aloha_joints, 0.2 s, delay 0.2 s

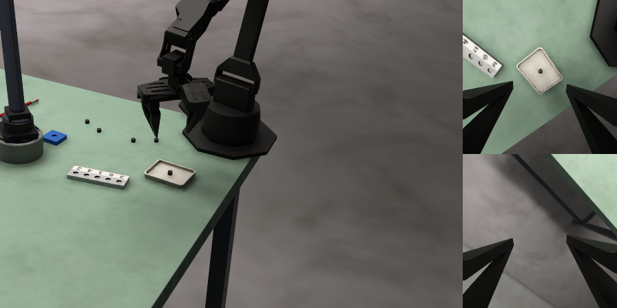R joints 0 -2 98 0 88 -1, 395 -470 198, -6 -1 -100, -2 100 -1, 66. L joints 58 -18 131 1 67 57, 183 268 109, -2 0 -100, 0 100 0, 66. Camera 1438 -306 838, -76 43 -49, 44 89 10
[1.008, -0.312, 2.291, 0.019, 1.178, 1.000, 1.00, 0.002, -0.038, 1.704, -0.006, 1.536, -0.014, 1.00]

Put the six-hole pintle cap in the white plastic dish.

done
